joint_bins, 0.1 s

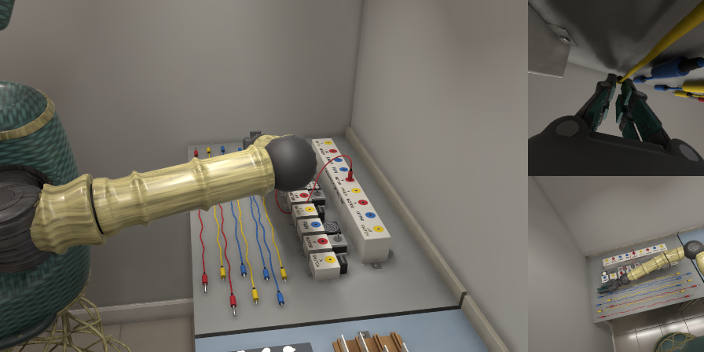R joints 97 10 64 90 -31 2 129, 771 345 42, 23 89 -39, -97 25 1, 12. Torso joints 583. Base. Camera 175 -1055 810, 36 78 -51, 91 -42 1

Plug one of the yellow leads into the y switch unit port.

117 132 148 120 117 98 122 0 130 128 128 128
